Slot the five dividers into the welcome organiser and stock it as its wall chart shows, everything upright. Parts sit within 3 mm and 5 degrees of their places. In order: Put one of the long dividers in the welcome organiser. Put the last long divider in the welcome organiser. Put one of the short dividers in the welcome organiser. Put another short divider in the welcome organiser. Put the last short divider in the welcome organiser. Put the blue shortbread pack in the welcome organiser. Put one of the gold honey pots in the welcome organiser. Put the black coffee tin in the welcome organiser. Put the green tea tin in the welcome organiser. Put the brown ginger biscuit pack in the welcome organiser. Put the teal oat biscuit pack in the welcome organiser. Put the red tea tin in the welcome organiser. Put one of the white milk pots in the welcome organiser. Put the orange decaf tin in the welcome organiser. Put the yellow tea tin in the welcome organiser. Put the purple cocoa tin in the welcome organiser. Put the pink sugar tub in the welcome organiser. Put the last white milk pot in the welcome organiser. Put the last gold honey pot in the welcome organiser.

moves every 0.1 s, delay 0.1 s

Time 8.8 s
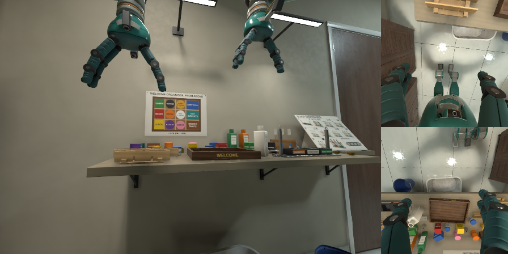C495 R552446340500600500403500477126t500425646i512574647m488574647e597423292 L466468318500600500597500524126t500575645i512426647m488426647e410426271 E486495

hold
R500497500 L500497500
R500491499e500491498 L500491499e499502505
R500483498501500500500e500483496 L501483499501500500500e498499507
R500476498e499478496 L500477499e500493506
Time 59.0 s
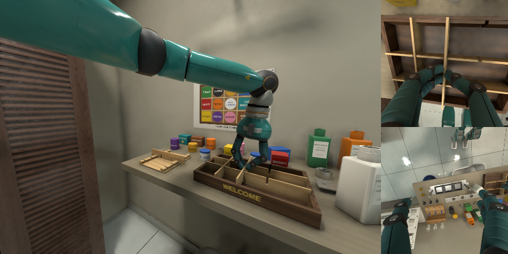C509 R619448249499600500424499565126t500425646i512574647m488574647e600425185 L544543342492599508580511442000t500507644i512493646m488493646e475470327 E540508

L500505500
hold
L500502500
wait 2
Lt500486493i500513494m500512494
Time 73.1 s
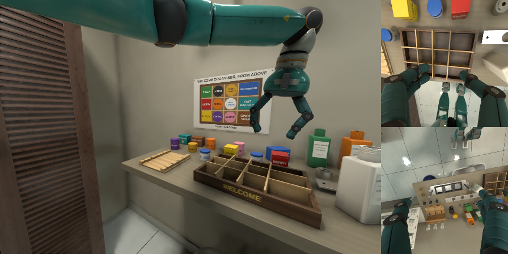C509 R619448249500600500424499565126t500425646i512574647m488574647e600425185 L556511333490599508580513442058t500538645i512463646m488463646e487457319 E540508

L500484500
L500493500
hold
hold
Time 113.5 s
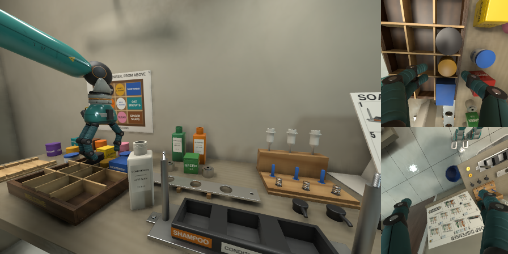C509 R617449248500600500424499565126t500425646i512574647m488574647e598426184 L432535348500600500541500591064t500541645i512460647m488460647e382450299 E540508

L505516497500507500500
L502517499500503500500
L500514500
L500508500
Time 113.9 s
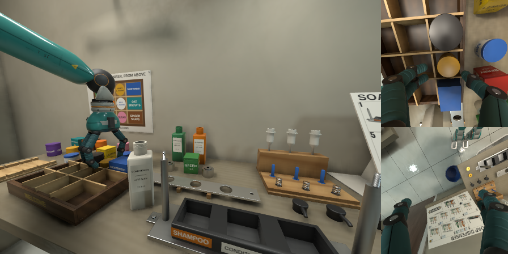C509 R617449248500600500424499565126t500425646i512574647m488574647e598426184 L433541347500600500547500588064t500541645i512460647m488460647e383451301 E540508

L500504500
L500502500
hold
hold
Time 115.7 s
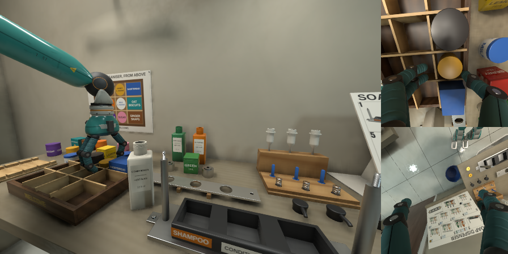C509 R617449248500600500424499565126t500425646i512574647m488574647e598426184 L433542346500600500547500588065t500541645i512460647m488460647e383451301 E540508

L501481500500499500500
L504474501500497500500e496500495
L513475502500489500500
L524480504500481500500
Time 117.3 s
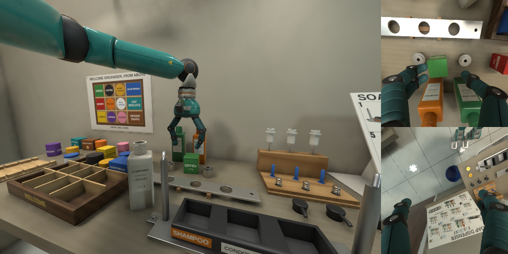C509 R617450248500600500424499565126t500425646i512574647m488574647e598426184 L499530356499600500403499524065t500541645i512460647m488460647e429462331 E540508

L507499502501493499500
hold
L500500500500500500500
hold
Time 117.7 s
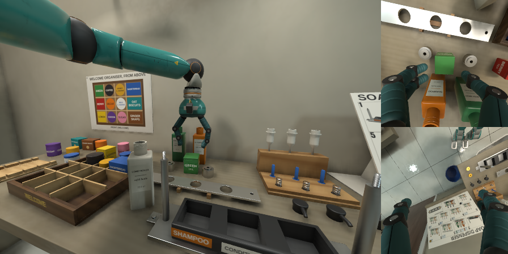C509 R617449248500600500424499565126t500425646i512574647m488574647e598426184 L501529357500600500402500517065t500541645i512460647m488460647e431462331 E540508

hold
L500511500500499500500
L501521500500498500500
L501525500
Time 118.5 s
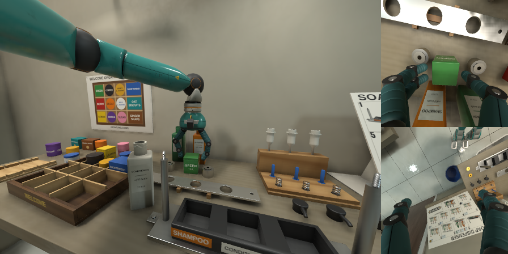C509 R617449248500600500424499565126t500425646i512574647m488574647e598426184 L501541357500600500401500516065t500541645i512460647m488460647e432467332 E540508

L500504500
hold
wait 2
Lt500495500i500505500m500505500
hold
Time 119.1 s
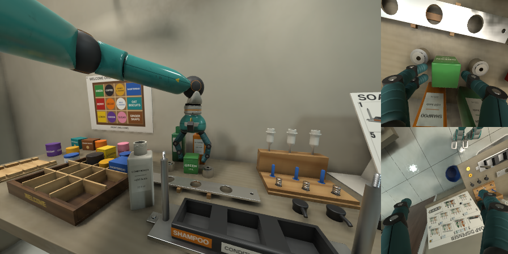C509 R617449248500600500424499565126t500425646i512574647m488574647e598426184 L501542357500600500401500516064t500541645i512460647m488461647e433467332 E540508

Lt500495500i500505500m500505500
Lt500495500i500505500m500505500
Lt500495500i500505500m500505500
Lt500495500i500505500m500505500
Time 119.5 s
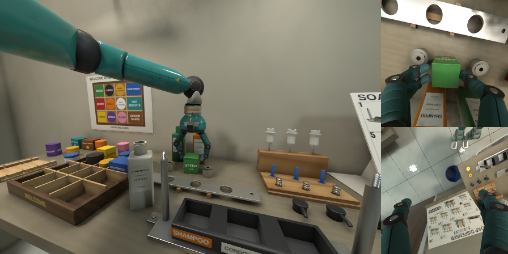C509 R617449248500600500424499565126t500425646i512574647m488574647e598426184 L501542357500600500401500516051t500535645i512466647m488467647e432467332 E540508

Lt500495500i500505500m500505500
Lt500501500i500505500m500501500
Lt500496499i500503499m500503499
Lt500488497i500508498m500509498
Lt500479495i500513497m500514497
Lt500479494i500514496m500515496
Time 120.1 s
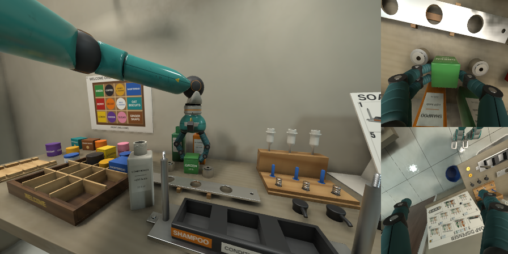C509 R617449248500600500424499565126t500425646i512574647m488574647e598426184 L501542357500600500401500516046t500532645i512470647m488469646e432467332 E540508

L500497500i500516496m500516496
L500491500t500480494
L498481500500501500500
L494469500500503500500
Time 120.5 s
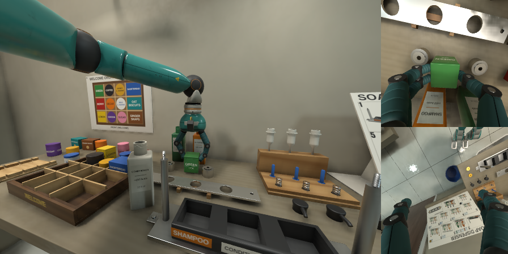C509 R617449248500600500424499565126t500425646i512574647m488574647e598426184 L501540357500600500401500516045t500531645i512470646m488469646e432466332 E540508

L486464500500508500500
L474466500500514500500
L461476501500520500500
L450487502499525500500
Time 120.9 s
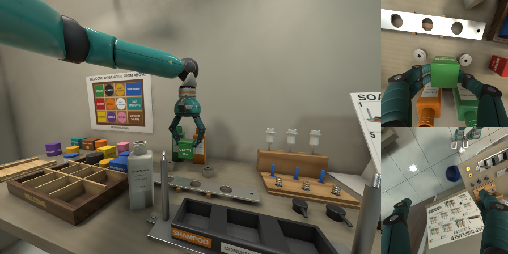C509 R617450248499600500424499565126t500425646i512574647m488574647e598426184 L493526357500600501405500531044t500531645i512470646m488469646e421460328 E540508

L443495502499529500500
L440498502500531500500
L440500501500531500500
L440500501499531501500
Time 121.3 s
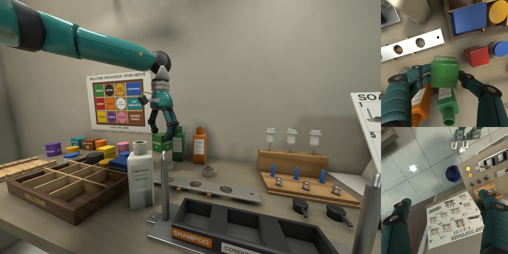C509 R617449248499600500424499565126t500425646i512574647m488574647e598426184 L468523358501600501426500568044t500531645i512470646m488469646e401457319 E540508

L440500502499531501500
L440500502500532500500
L440500501500532500500
L440499501500531500500
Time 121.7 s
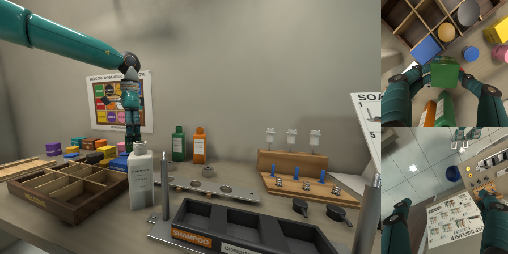C509 R617449248499600500424499565126t500425646i512574647m488574647e598426184 L443524359500600500464500593044t500531645i512470646m488469646e387452306 E540508

L440499502500531500500e479493472
L441500502500532500500e482496475
L446500501499529500500
L453499501500525500500
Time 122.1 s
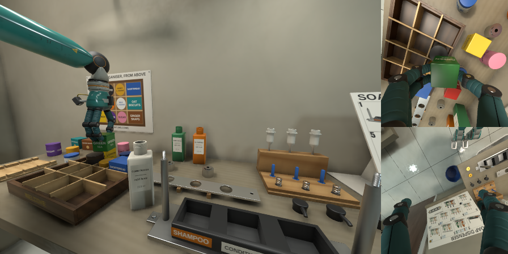C509 R617449248499600500424499565126t500425646i512574647m488574647e598426184 L417523360501600500509500600044t500531645i512470646m488469646e379449295 E540508

L464500501500519501500
L477500500500513501500
L488500500500507500500
L495500500500503500500
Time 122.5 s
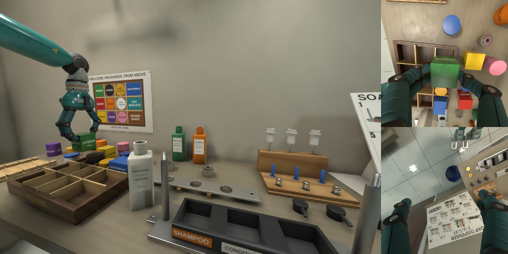C509 R617449248499600500424499565126t500425646i512574647m488574647e598426184 L404523360500600500533500594044t500531645i512470646m488469646e378449291 E540508

hold
hold
hold
L500510501
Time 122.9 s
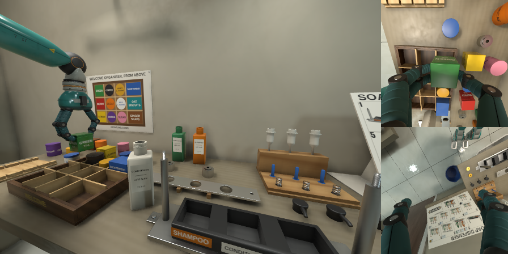C509 R617449248500600500424499565126t500425646i512574647m488574647e598426184 L403523360500600500534500594044t500531645i512470646m488469646e377449291 E540508

L500522502
L500531502
L500533501
L500526500
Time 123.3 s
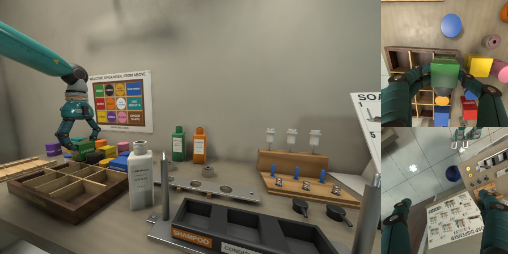C509 R617449248500600500424499565126t500425646i512574647m488574647e598426184 L403533361500600500534500594044t500531645i512470646m488469646e379449294 E540508

L500516500
L500509500
L500505500
L500502500
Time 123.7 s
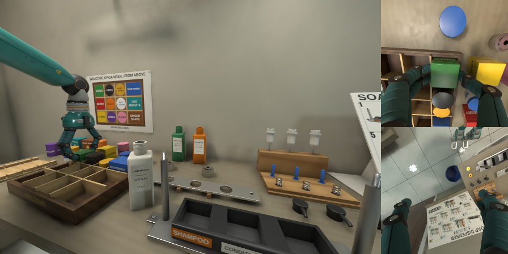C509 R617449248500600500424499565126t500425646i512574647m488574647e598426184 L403540361500600500534500594044t500531645i512470646m488469646e380450296 E540508

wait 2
Lt500490498i500508499m500508499
Lt500499500i500501500m500501500
Lt500502500i500499500m500499500
L500501500t500503500i500497500m500497500
Lt500503500i500496500m500496500
Lt500504500i500495500m500495500
hold
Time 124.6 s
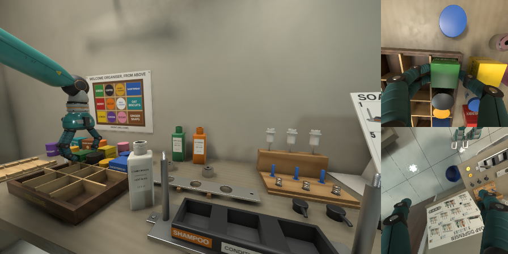C509 R617449248499600500424499565126t500425646i512574647m488574647e598426184 L403541361500600500534500594053t500535645i512465647m488465647e380450296 E540508

Lm500498500
hold
Lt500501500
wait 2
L500495500
L500489500
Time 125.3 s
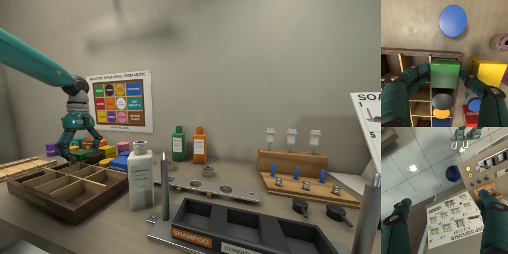C509 R617449248500600500424499565126t500425646i512574647m488574647e598426184 L403540361500600500534500594058t500538645i512463647m488463647e380450296 E540508

L500480500
L500475500
L500478500
L500485500e497502496
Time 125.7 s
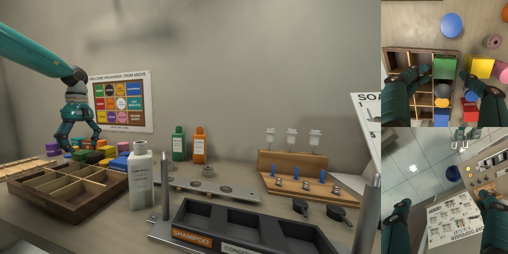C509 R617449248500600500424499565126t500425646i512574647m488574647e598426184 L403531360500600500534500594058t500538645i512463647m488463647e379449293 E540508

L500493500
L500498500
hold
hold
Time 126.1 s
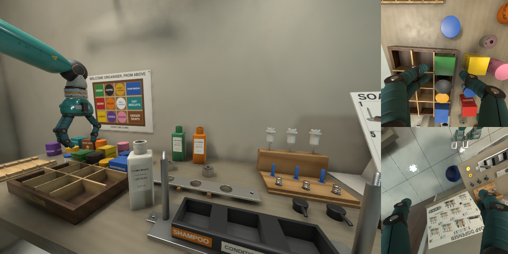C509 R617449248500600500424499565126t500425646i512574647m488574647e598425184 L403529360500600500534500594058t500538645i512463647m488463647e378449293 E540508

hold
B499502500
B498505500
B496508500
B494512500
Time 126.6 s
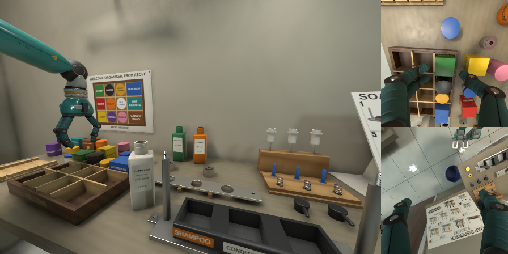C509 R616449248499600500424499565126t500425646i512574647m488574647e597426185 L402529361500600500534500594058t500538645i512463647m488463647e377449293 E540508

B493515500
B492518500
B490522500
B488525500
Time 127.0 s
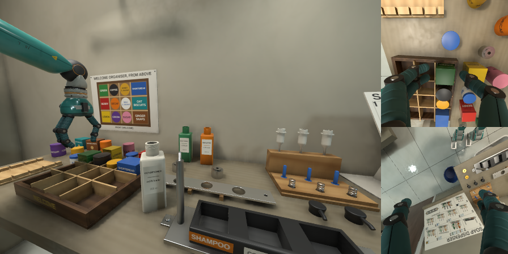C509 R612448246499600500425499567126t500425646i512574647m488574647e591424183 L400527363500600500536500593058t500538645i512463647m488463647e374448295 E540508

B487527500
B487529500
B486531500
B484534500
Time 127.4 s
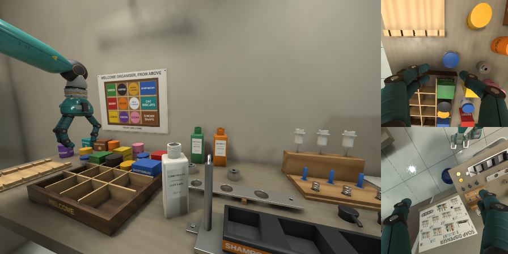C509 R613450250499600500423499564126t500425646i512574647m488574647e595426187 L398529361500600500534500594058t500538645i512463647m488463647e374450293 E540508

B483536500
B483537500
B482537500
B482538500
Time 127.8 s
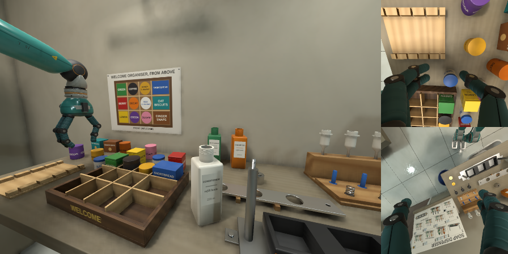C508 R615447249500600500424499565126t500425646i512574647m488574647e599424185 L401527362500600500534500594058t500538645i512463647m488463647e379448293 E540508

B482539500
B482540500
B481540500
B481540500
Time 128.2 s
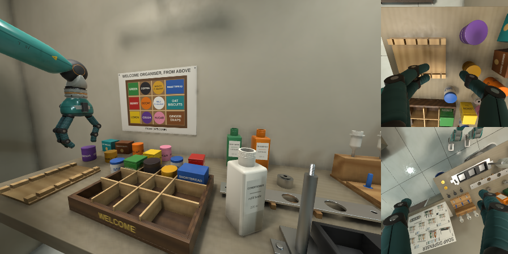C508 R611448252500600500424499565126t500425646i512574647m488574647e592424188 L397527364500600500534500594058t500538645i512463647m488463647e372448296 E540508

B482539501
B483538501
B483536500
B484535500
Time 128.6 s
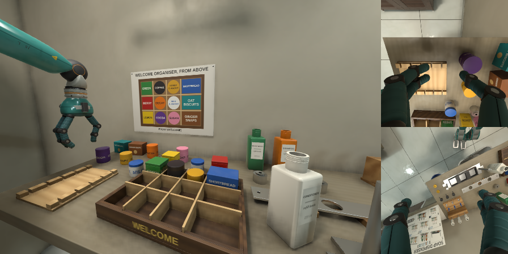C508 R622449248500600500424499565126t500425646i512574647m488574647e605425184 L408529361500600500534500594058t500538645i512463647m488463647e385449292 E540508

B484533500
B485531500
B487529500
B488526500
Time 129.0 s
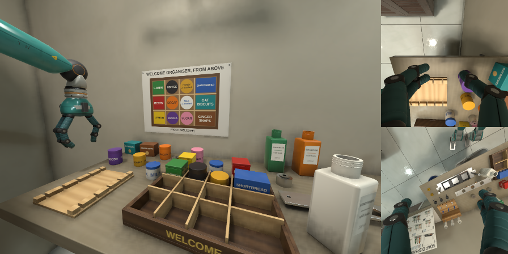C508 R613448249500600500425499566126t500425646i512574647m488574647e595424185 L401527364500600500536500593058t500538645i512463647m488463647e377448296 E540508

B489523500
B490520500
B492518500
B494514500
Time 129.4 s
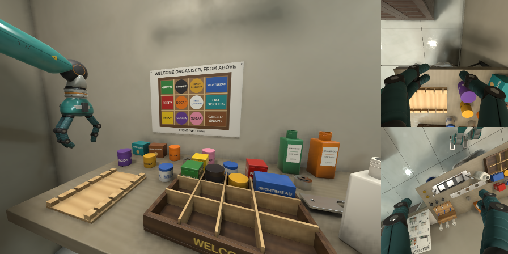C508 R613449251500600500424499565126t500425646i512574647m488574647e594426188 L398529363500600500534500594058t500538645i512463647m488463647e374450295 E540508

B495511500
B496507500
B498504500
hold
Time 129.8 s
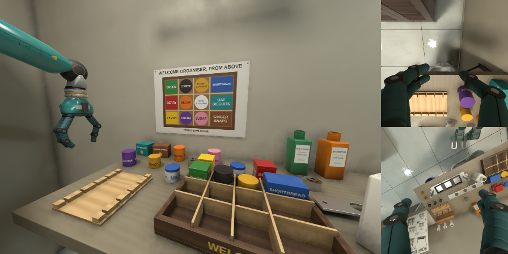C508 R618448246500600500425500566126t500425646i512574647m488574647e599424183 L405527360500600500535500594058t500538645i512463647m488463647e380448293 E540508

hold
hold
hold
hold
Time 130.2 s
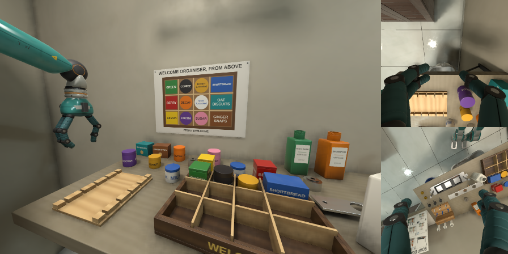C508 R618448246499600500425499566126t500425646i512574647m488574647e599424183 L405527360500600500535500594058t500538645i512463647m488463647e380448293 E540508

L506500502
L514500505500499500500
L526500511500498500500
L538500516500497500500
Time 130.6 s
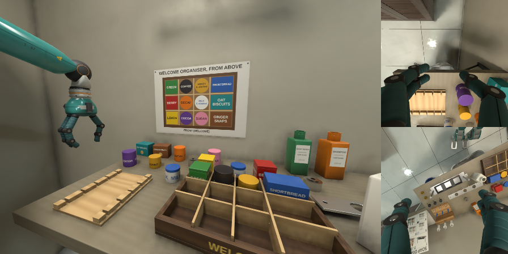C508 R618448246500600500425499566126t500425646i512574647m488574647e599424183 L411527363500600500534500594058t500538645i512463647m488463647e382449296 E540508

L549501520500496500500
L556501522500495500500
L560500524500495500500
L561500524501496500500
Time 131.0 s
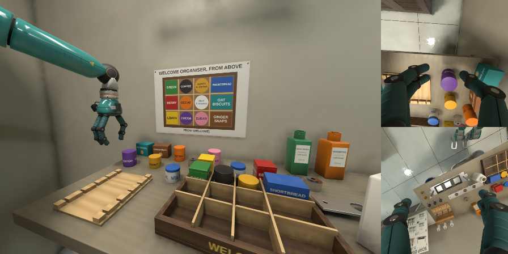C508 R618448246500600500425500566126t500425646i512574647m488574647e599424183 L434528372500600500527500596058t500538645i512463647m488463647e393453311 E540508

L560500524501496500500
L558500523500495501500e545509531
L553500521500496500500
L545499518501497500500
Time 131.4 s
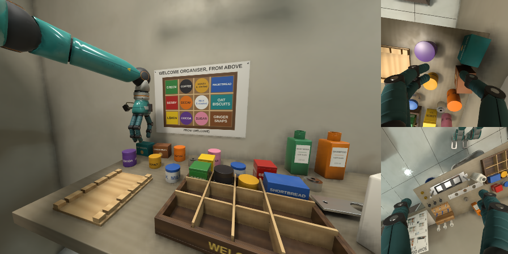C508 R618448246500600500425500566126t500425646i512574647m488574647e599424183 L456527380500600499522501598058t500538645i512463647m488463647e407457321 E540508

L530500512501497500500
L518500507
L508500504
hold
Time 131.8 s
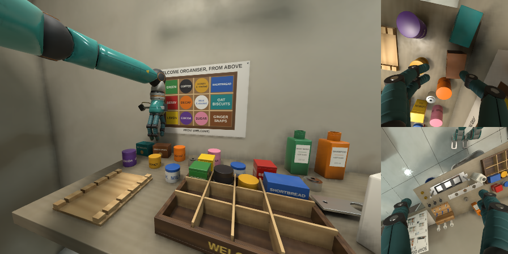C508 R618448246500600500425499566126t500425646i512574647m488574647e599424183 L468527385500600500519500598058t500538645i512463647m488463647e420460328 E540508

hold
hold
Lt500515500i500509501m500509501
Li500508501m500508501
Lt500514500i500509501m500508501
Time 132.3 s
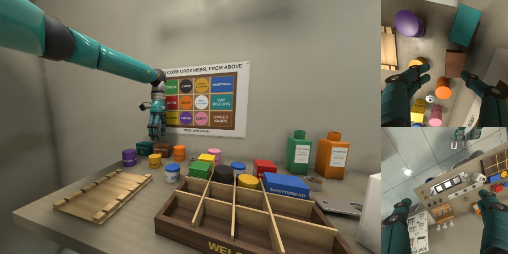C508 R618448246500600500425499566126t500425646i512574647m488574647e599424183 L468527385500600500519500598061t500544646i512466647m488467647e420460328 E540508

Lt500509500i500509500m500509500
Lt500507500i500510499m500510499
Lt500507500i500510499m500510499
Lt500506500i500508499m500508499
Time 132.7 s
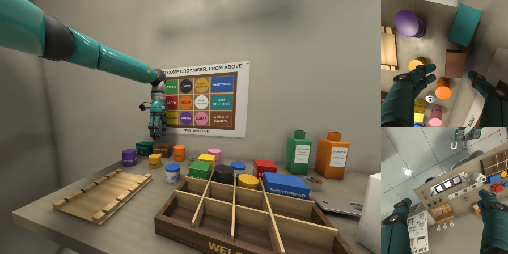C508 R618448246500600500425499566126t500425646i512574647m488574647e599424183 L468527385500600500519500598062t500558646i512479647m488479647e420460328 E540508

hold
hold
L501511502t500501500
L502521504
